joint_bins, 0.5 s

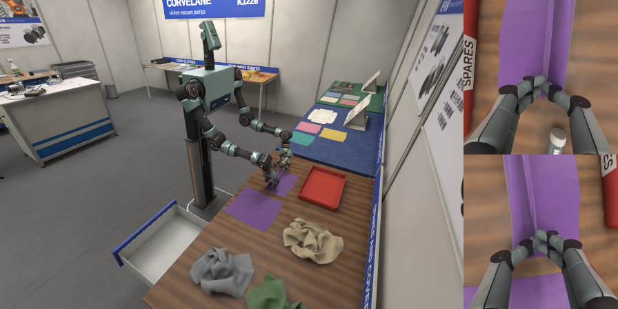R joints 23 -8 64 12 -76 2, 577 -90 838, 18 34 -92, 98 -6 17, 0, tips 0 -9 145, 12 0 146, -12 0 146. L joints 21 -6 67 14 -77 2, 571 106 839, 18 -33 -92, -98 -7 -17, 0, tips 0 9 146, 12 -1 147, -12 -2 147. Torso joints 834. Base. Camera 903 -1057 1716, -46 70 -55, 84 54 -2

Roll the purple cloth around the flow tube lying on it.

129 128 122 128 139 126 0 128 128 128 128 128 128 128 128 128 130 129 119 130 139 127 1 128 128 128 128 128 128 128 128 128 128 128 128 128
